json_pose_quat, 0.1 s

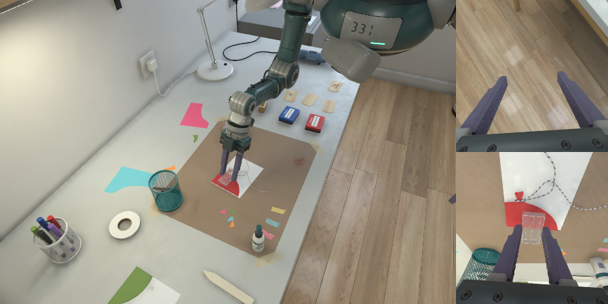R 391 -255 824, 35 -5 -93, 14 99 0, 31. L 343 331 942, 44 -29 -85, -48 -87 5, 80. Camera 890 33 1533, -59 -34 -73, -46 89 -4
{"right": {"position": [0.391, -0.255, 0.824], "rotation": [0.181, 0.072, 0.981, -0.011], "gripper": 0.031}, "left": {"position": [0.343, 0.331, 0.942], "rotation": [0.093, 0.932, -0.234, 0.259], "gripper": 0.080}}

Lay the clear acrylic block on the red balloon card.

{"right": {"position": [0.393, -0.255, 0.812], "rotation": [0.181, 0.071, 0.981, -0.011], "gripper": 0.020}}
